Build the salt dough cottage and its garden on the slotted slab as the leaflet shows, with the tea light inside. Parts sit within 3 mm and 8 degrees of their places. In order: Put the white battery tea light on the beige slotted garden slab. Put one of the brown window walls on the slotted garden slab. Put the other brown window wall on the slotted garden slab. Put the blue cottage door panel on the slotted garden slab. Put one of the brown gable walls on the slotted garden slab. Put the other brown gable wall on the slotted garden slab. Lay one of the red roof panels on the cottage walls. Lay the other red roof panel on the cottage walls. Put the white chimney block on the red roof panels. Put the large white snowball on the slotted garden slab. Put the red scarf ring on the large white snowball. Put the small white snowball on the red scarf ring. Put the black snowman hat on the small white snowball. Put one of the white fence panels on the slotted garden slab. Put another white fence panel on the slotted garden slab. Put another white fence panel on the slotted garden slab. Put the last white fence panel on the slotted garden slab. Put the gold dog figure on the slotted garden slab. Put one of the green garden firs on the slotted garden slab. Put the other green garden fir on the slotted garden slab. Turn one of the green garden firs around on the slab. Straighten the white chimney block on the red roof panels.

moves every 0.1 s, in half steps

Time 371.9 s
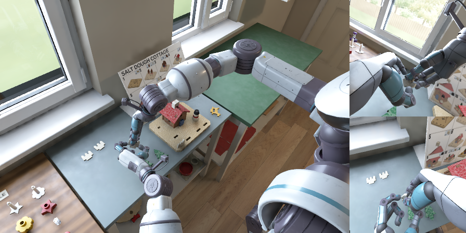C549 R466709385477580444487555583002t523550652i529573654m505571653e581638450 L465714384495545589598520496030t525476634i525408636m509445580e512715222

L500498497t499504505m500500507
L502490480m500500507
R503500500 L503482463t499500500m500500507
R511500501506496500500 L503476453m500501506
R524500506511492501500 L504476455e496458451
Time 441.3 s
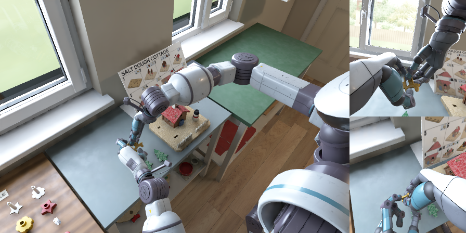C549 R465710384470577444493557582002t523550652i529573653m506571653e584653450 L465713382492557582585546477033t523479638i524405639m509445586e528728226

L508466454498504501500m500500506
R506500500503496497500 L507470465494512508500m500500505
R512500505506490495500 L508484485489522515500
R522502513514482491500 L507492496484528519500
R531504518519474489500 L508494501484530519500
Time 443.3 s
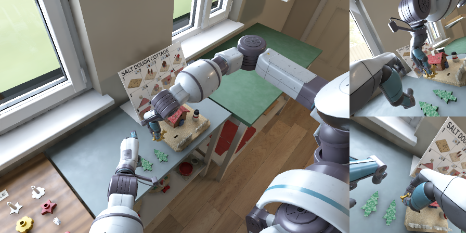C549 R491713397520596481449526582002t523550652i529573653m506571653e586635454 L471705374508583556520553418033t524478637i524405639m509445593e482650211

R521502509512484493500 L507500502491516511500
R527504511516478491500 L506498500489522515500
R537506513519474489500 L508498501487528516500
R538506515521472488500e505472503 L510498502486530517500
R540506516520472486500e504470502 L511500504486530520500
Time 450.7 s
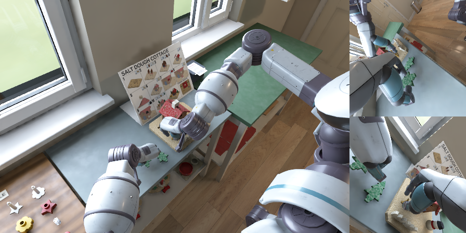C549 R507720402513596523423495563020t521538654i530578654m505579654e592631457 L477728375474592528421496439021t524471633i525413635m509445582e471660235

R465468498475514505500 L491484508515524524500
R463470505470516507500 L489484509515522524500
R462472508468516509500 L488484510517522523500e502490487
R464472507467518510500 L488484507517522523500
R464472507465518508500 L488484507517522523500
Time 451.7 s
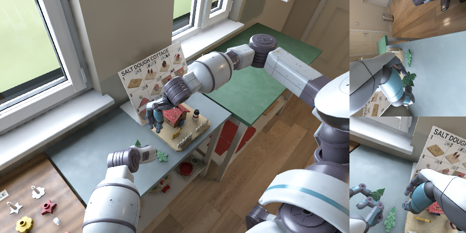C549 R488705402499594467443527578020t521538653i530578654m505579654e601638462 L471719381461564566408473471021t524471633i525413635m509445583e473658229

R465476506467518510500 L486486509515522524500
R465476506467518507500e511522504 L486486509517522523500
R464476504467518507500e510520502 L486486509517522523500
R464476504468518509500e510524502 L485488507515520521500
R466480503468516509500e508528501 L487490506511516517500
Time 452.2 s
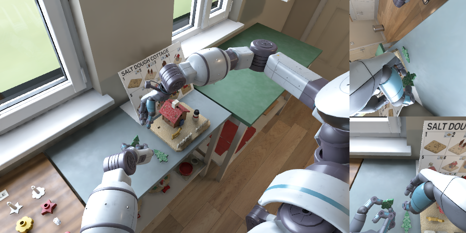C549 R478698402486580442453547575020t521538653i530578654m505579654e604644463 L467714384464545581411458484021t524471633i525413635m509445583e474658227

R467486499471516509500 L493494504507510512500
R471496490477514507500
R476510481483510504500 L500500500501502502500
R482516476
R490518479
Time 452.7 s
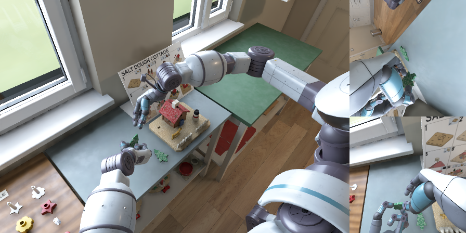C549 R471697399477567430458558570020t521538653i530578654m505579654e602651461 L466713384466540585412454487021t524471633i525413635m509445583e475659226

R495510488
hold
hold
hold
hold
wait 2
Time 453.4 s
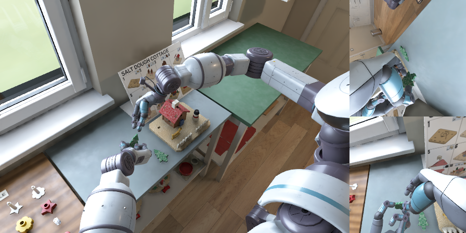C549 R470699397476567430458558570020t521538653i530578654m505579654e602652461 L466713384466541585412454487021t524471633i525413635m509445583e475659226

R499502496501500502500
R498506488
R493512480503498503500
R492516475504498505500 L500500500
R491520474
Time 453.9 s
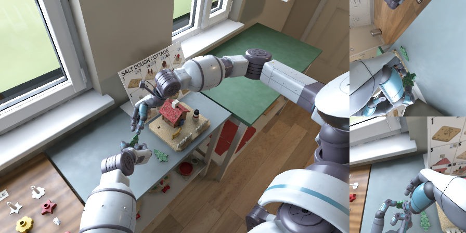C549 R469700394476568431457556570020t521538653i530578654m505579654e600654460 L466713384466541585412454487021t524471633i525413635m509445583e475659226

R492520475e485506492
R492520478e485504492
R492520481
R494516484
R495512488
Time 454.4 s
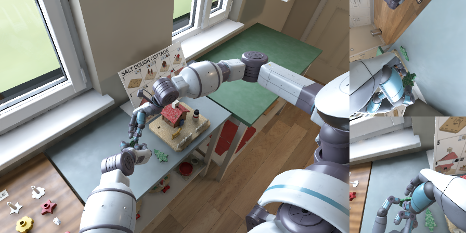C549 R467706388475568431456555571020t521538653i530578654m505579654e597656458 L466713384466541585412454487021t524471633i525413635m509445583e475659226

hold
hold
hold
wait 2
Rt503519496i500487495m501487494
Rt504523493
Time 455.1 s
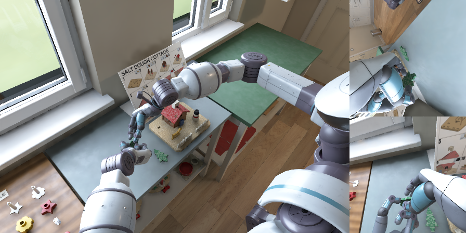C549 R467707387475568431456555571015t522541653i530576653m506576653e596656457 L466713384466541585412454487021t524471633i525413635m509445583e475659226

Rt504523493i500487495m501487494
Rt504525489i500487494m501488493
Rt504526488
hold
Rt503525488
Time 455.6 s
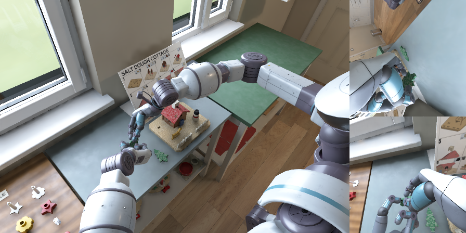C549 R467707387475568431456555571001t524549651i532571651m507570650e596656457 L466713384466541585412454487021t524471634i525413635m509445583e474659226

Lt499498499
Lm500500499
hold
Lt499497499i501505498
Lm500499498
Rt499505499i498508503m499507504 Li501504499
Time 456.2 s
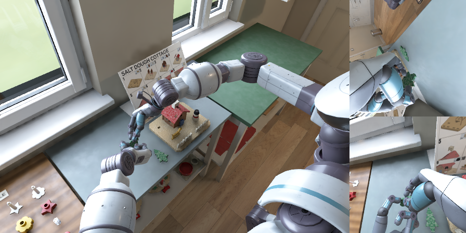C549 R467707387475568431456555571001t524549651i532571651m507570650e596656457 L466713384466541585412454487022t524472634i525414635m509445581e474659226

Rt499508498i498501501m499504503 Lt500499500i500501500m500500499
Rt500517494i498494499m499499501 L498500501t500500499i500499500m500501501
R502500499t500511497i499490497m500495498 Lt501501500
Rt500509497m500494498 Lt501502500i500498500
Lt500502500
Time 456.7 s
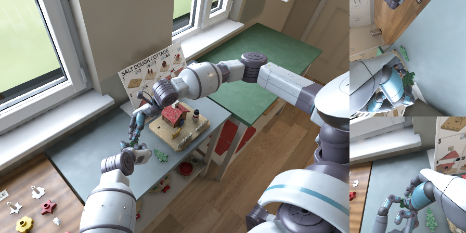C549 R467707387475568431456555571002t523552651i530575653m506574653e596656457 L466713384466541585412454487023t524472634i525412635m509445582e474659226

Lt500504500i499497500
Rt500510497i500491497m501495498 Lt499506504i498492504m500500504
L500498497i498491505m500500507
Rm501495498 L502496490i498493505m500500508
R501500502t500508497i500496499m500494498 L509492479i500499501m500500507
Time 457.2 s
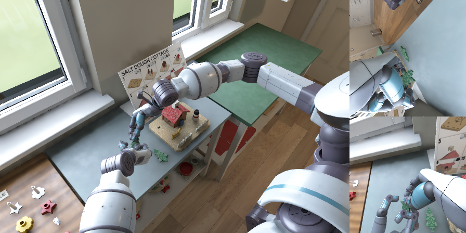C549 R467707387475568431456555571000t523555651i530569652m506572652e596656457 L467713383466541585412454487035t523479638i523402640m509446589e475658226

R507498512504496499500 L517486467499498498500i500502499
R513496525512492498500 L523482462496496495500
R524494548521488498500i500495499 L528486471494490490500i500502499m500500501
R534494563526484497500i499496499e525458521 L530494486490486485500i500502500
R539494574530480496500i499495499 L528504500486482480500i500501500
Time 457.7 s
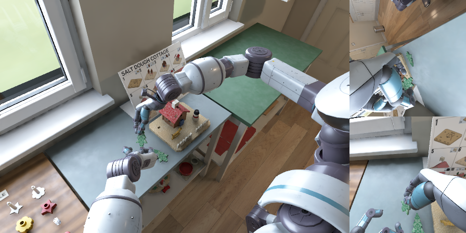C549 R473706398483578440450545574000t524555651i530570652m506570652e600651460 L473710376463548579410460482033t523479638i524405639m509446592e477654219

R542496577533478496500t499509497 L528510508485478479500e488498520
R542496575533478496500i500495498m501495497 L527514511485478476500
R542494572532480494500 L529510512485478476500
R541498570530480495500i500495498m501494498e537464519 L529512512484476474500
R540502566529480497500m500494498 L527512514484476474500
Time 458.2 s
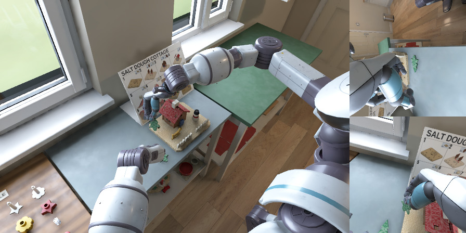C549 R484706418495593463437526573000t524554651i530570652m506570652e609642465 L480714378460567563409476467033t523479638i524405639m509446592e474655226

R539516556523486496500 L527514514485476476500
R535526541513492497500t499511496i500494498m500494497 L526512512483476477500
R526530525506496498500m501494497 L527512514483478477500
R517526514t499512496i500493498m501493497 L524514513484478474500
R507514505 L524514513484476474500
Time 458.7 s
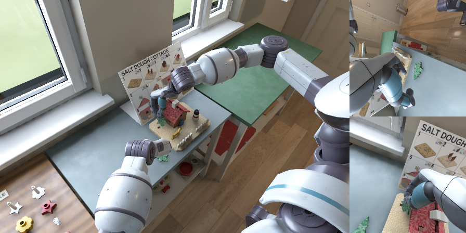C549 R491712427498596471433520572000t524555652i530569653m506570653e617642468 L487718381465583544413489451033t523479638i524405639m509446592e471660234

Rt499513495i499492497 L524514513485476476500
R499500498t499514495m501491496 L526514512483478477500
Rt499514494i499491496 L526516512483478477500e490508532
L524516513485478476500
Rt499515494 L522518513486478478500
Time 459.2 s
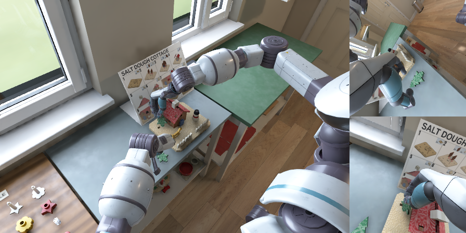C549 R491712427498596471433520572000t524555652i530569653m506570653e617642468 L493722383475593526423497437033t523479638i524405639m509446592e469663243

L519522510486480480500
L518526509489482483500
L511528507494490490500
L504528502
L500518497
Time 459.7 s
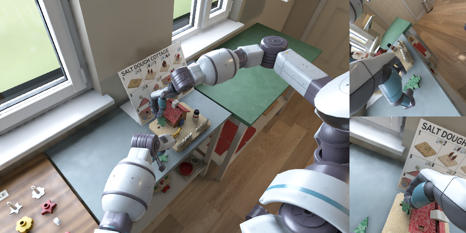C549 R491712427498596471433520572000t524555652i530569652m506570653e617642468 L497729384483597516431500428033t523479638i524405639m509446592e468667248

hold
hold
Rt499514494m500490495
hold
hold
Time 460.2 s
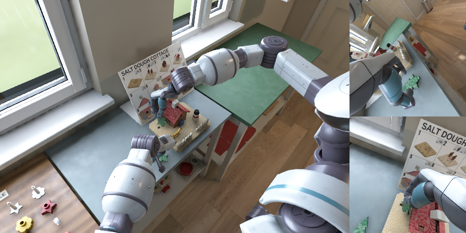C549 R491712426498596471433520572000t524555652i530569652m506569653e617642468 L497730384483597516431500428033t523479638i524405639m509446592e469667247

hold
R502504499503494503500 L498506501
R503510497505488506500 L498512501499498498500
R504514499504488507500t499515494i500490497 L500520503
R503516500501492504500t499516494m501490495e510504502 L501522502
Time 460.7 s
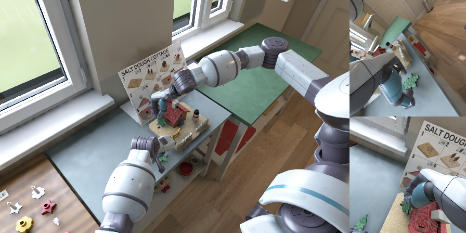C549 R492714426497596473428516567000t524555652i530569653m505569652e619644469 L497733385484597515431500428033t523479638i524405639m509446592e469668248

R503514500i500490496 L500524500
R499508498t499517493i499489495m501489494 L499520498
Rt499518492 L499516498
L500510500
Rt499517493
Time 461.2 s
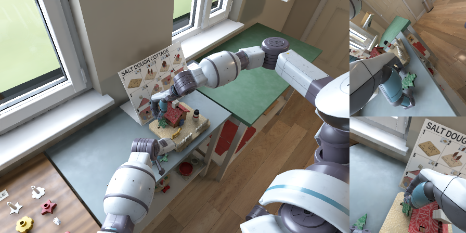C549 R492716426497596473427516567000t524555652i529569653m505569652e620644469 L497736384484597516431500427033t523479638i524405639m509446592e469670248

hold
Lt500499500
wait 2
R500500500 L498510501t501496496i501503497
R500498500 L498514501t501495496i501505497
R498498501
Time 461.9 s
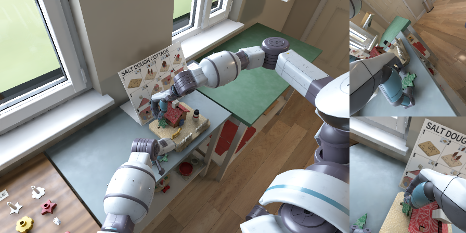C549 R492716426497596473427516567000t524555652i529569653m505569652e620644469 L497736385484597516431501427030t523477635i524406637m509446592e470670248

R495500504 Li501505500
R495502504501500502500 Lt500498499i500505500
R495502504 Li500505500
R494502505 Lt500497500i500505500
R495502507 Lt500496500i500505500
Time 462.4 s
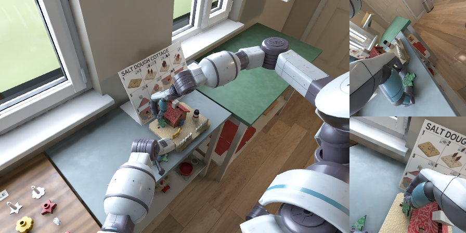C549 R491716427496596473427515567000t524555652i529569653m505569652e619644469 L497737385484597516431501427023t524472633i525413635m509446592e470670248

Lt500496500
R501504504 Lt501500500i500501500
R504504502503500503500 Lt501498499i501503499m500500499
R507506499505500503500 Lt501496499i501505499m500501496
R505506491511500501500t498517493m501489494 Li501506499
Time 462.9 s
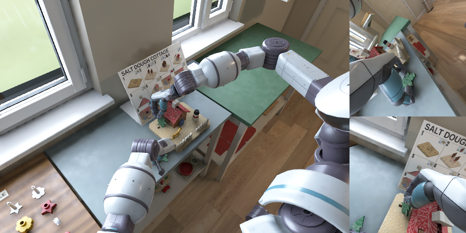C549 R491716428495597474427514567000t524555652i529569653m505568652e620644469 L497737385484597516431501427021t524472633i525413634m509446592e470670248

R500506484517498499500 Lt500495498m500500496
R497508481521498498500 Lt500494498m500500496
R497508481521498498500 Lm500500496
R501510476524498498500e465486490 Lm500500496
R502510475526498499500
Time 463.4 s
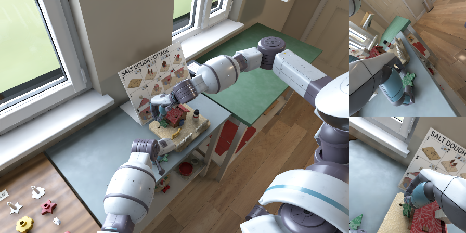C549 R492717424496600492426503567000t524555652i529569653m505568651e614642467 L497737385484597516431501427021t524471633i525413635m509446585e470670248

R500508482518498500500 Lm500500496
hold
hold
R500502500t497517493 Lm500499498
Rt497513495i500491497m501492496
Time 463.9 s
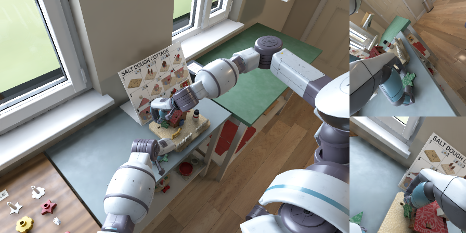C549 R492718422496600500426497567000t524555652i529569653m505567651e610642466 L497737385484597516431501427021t524471633i525413635m509446580e470670248

R500500500t499504499i500497499m501497499 L499504498
Rt500499500i500501500m500501500 L499500498m500499499
L497496500
Ri500501500m500501500 L498492501
R500498500t500500499i500501500m500501500 L500484500
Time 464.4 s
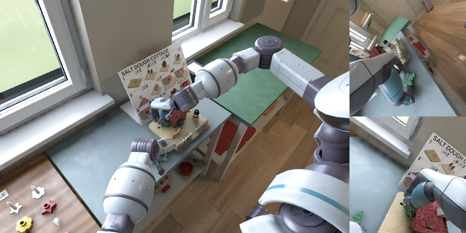C549 R492718422496600500426497567000t524552652i530570653m505569652e611642466 L497736385484598515431500427022t524471633i525413635m509445579e469670248

R500498500t499498500i500503500m500503500 L500480500
Rt498489500i500508500m500508500 L500476500t500497499i501505499
Rt497484500i500509501m500512501 L500476500t500498499i501503499m500500501e496484501
R500492500t498487500m501509502 L498482501503504503500i500503499m500500502
R500480500t499493501i500503501m501503502 L495486504505508509500m500500503
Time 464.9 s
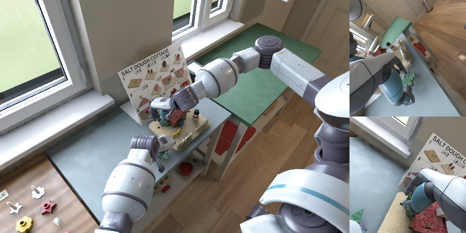C549 R492717422496600500426497567021t522539652i530579654m505581653e611641466 L496731385483597516430500428022t524471633i526413636m509445580e469667248

R500466500i500500501m501499502 L494484508509514514500
R499454498t500500501m500497501 L491476511513518518500
R496454498493504501500i500498500m500498500e501478502 L489474512517522523500
R495460497483510501500e505482503 L489474512516524526500m500501501
R493466495474514501500i500499500 L488474513515524524500
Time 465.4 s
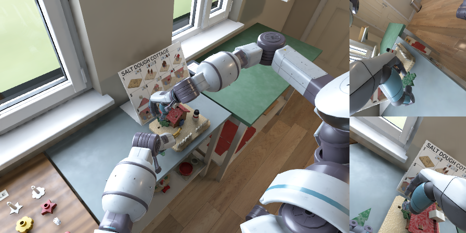C549 R491707422495600495428500569021t522537653i530579654m506579654e612637467 L494725388471590531420495440021t524471633i525413635m509445582e468666247

R495472494469516500500 L488474513515522524500
R492474494467516501500 L486474512517522523500
R492476494464518501500 L486476512517524523500
R492476491464518501500 L485476513517524523500i501504499
R492478494467518501500 L486476514515524524500
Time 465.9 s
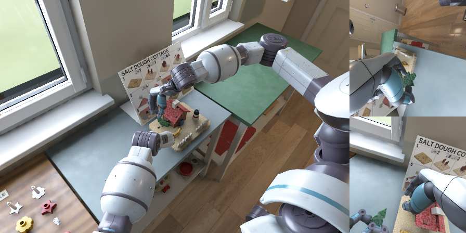C549 R489700418492594467439521576021t522537653i530579655m506578654e615639468 L490718392462578551411485457021t524471633i525413635m509446583e468664245

R494478492467518501500 L485474513515522524500
R495476494466518503500e514512504 L485474513518522524500e501486492
R494476492466518503500e517512504 L486476512518524524500
R494478492466516503500e513516502 L486476512517524523500
R494480490466516500500 L485478513515522524500
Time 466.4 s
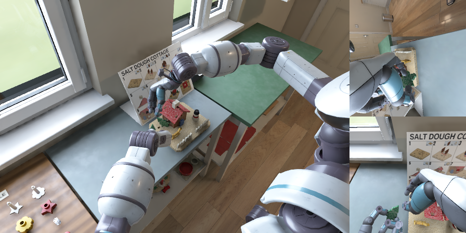C549 R487693415483580443451543575021t522537653i530578655m506578654e618643468 L486710396460560569408471473021t524471633i526413636m509446583e468661243

R494482492469516500500 L483476514515522524500
R495484494474514501500 L485476513517522523500
R497490497483510501500 L483476511515522521500
L486482509513516518500
R499500498497500500500 L492488506507512512500
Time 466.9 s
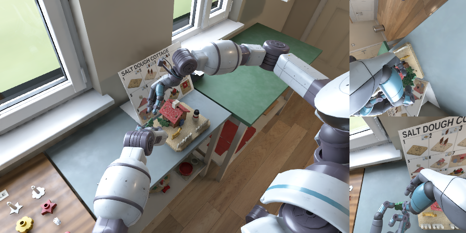C549 R486689413476568431458557570021t522537653i530578655m506578654e620647469 L482704400464544582411457485021t524471633i526413636m509446583e469660241

L497496503
R500500500 L498498501501502502500
hold
hold
hold
hold
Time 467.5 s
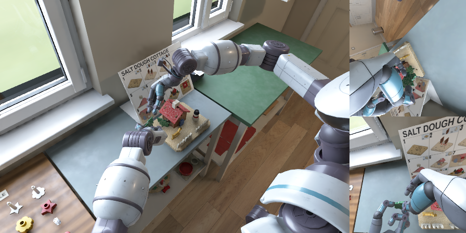C549 R486689413477568430458558570021t522537653i530578655m506578654e620647469 L482703401466540585412454487021t524471633i526413636m509446583e469661241

hold
R499504496503500503500
R498506488504498505500
R496512483504498505500
R493518477504498505500
R492522475503498503500
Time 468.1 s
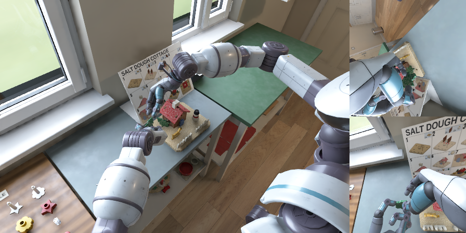C549 R485691410475569432455554571021t522537653i530578655m506578654e619648468 L482703401466540585412454487021t524471633i526413636m509446583e469661241

R492522478
R492520481
R493520480e488506495
R494516484e492502496
R497510490
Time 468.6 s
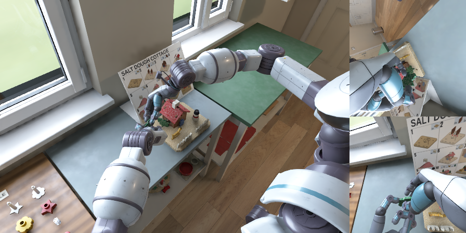C549 R483696405476569432454554571021t522537653i530578655m506578654e616651467 L482703401466540585412454487021t524471633i526413636m509446583e469660241

R499506496
hold
hold
hold
Rt502517497i500486496m501487494
Rt503523494i501486496
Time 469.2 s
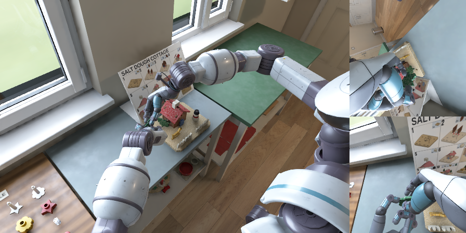C549 R483697404475569432454554571015t522540653i530576654m506576653e616651467 L482703401466540585412454487021t524471633i526413636m509446583e469660241

Rt503522493i501487495m501487494
Rt504525489i500487494m500488493
Rt504525489
hold
Rt503525489
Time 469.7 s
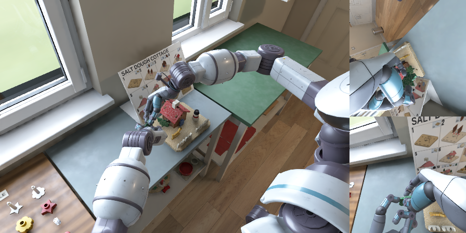C549 R483697404475569432454554571002t524547652i531570652m505569650e616651467 L482703401466540585412454487021t524471634i525414636m509446583e469660241

Lt499498499i500504498
Lt499497499
Li501505498m500499499
Lm500499498
Lm500499497
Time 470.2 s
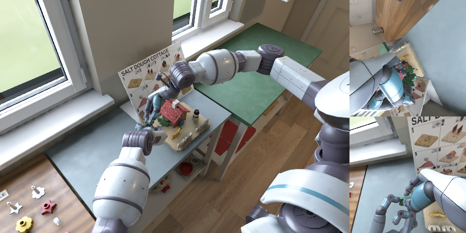C549 R483697404475569432454554571001t524548652i531570652m505569650e616651467 L482703401466540585412454487022t524471634i525414635m509445581e469660241

Rt498503500i499505502m501507505 Lm500500498
Rt499510497i498499500m501504503 Lt500499500i500501500m500500501
Rt500519493i499492497m501500501 L499500498t500501500i500499500
Rt502521492i499486495m501493497
Ri500485495m500492497 L498500501t500502500i499498500
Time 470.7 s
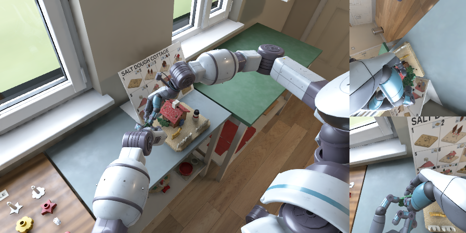C549 R483697404475569432454554571002t523550651i530573653m506573653e616651467 L482703401466540585412454487023t524472634i525413635m509444582e469660241

hold
Rm500492497 Lt500503500i499497500
Lt500506504i499493503m500501505
L502500496i499494504m500500507
L507492481m500500507
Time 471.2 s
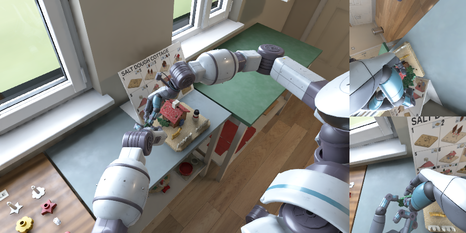C549 R483697404475569432454554571002t523550652i530572654m506572653e616651467 L482703400466540585412454487032t524478637i524406639m509445587e469660241

R501500502 L514484464m500500506
R507496512501498502500 L519478455m500501504
R518490527506494500500 L518478456m500501503
R533476548511490501500 L512486474
R544464565516486500500e547464518 L505494491
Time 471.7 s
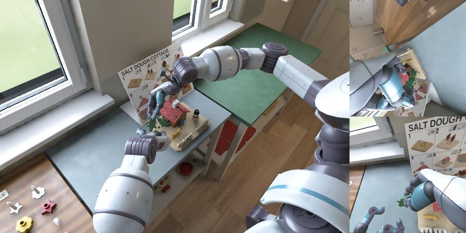C549 R487694411478572434451550571002t523550652i530572654m506572653e620649468 L485699391466540585412454487033t524479638i524405639m509446592e471656232

R552458574517484499500e559458521
R553456576519484497500i499487495m501492496e557460518
R553456576519484497500e557464515
R553456576519484497500e554464512
R553454576520482499500e559466511
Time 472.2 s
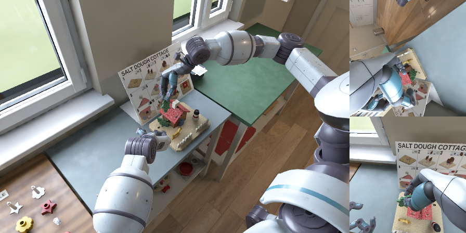C549 R501683432488583445441539571002t523550652i530572653m506572653e635639473 L485698391466540585412454487033t524479638i524405639m509446593e471656232

R555456574519482497500e553470507
R553464573519484497500t503519493m500492496e552476506
R550474568517486499500e551480504
R546496564516486497500e544490502
R542510559514488498500e543498501
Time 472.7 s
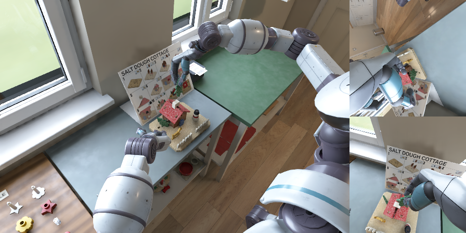C549 R514677448495590456432529568002t523549652i530572653m506572652e649634474 L485699391466540585412454487033t524479638i524405639m509446593e471656232

R537532553514488498500e543508501
R534552547512490498500e537516500
R530570542510492499500e536526499
R525584536510492499500e530530498
R523592530509494498500e524530498
